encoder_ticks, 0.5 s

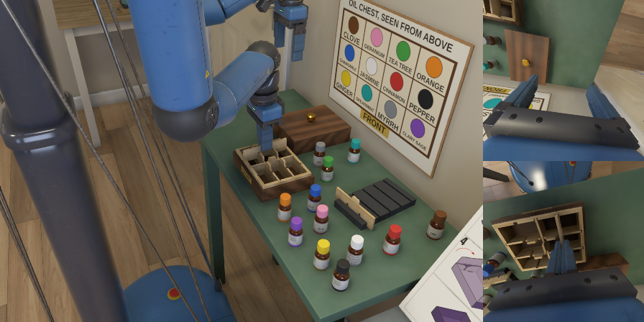R joints -44 -1 91 -2 -87 44, 345 26 70, 6 1 -100, 0 100 1, 3. L joints 2 13 99 0 -112 -2, 505 231 210, 0 0 -100, 0 100 0, 94. Torso joints 831. Base. Camera -34 -762 657, 30 75 -59, 92 -38 -1
1550,2037,3080,2024,1057,2543,3,2071,2194,3175,2048,775,2025,94,831,0,0,2048

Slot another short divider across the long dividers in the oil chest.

1567,2062,3002,2047,1083,2529,0,2071,2194,3175,2048,774,2025,94,831,0,0,2048
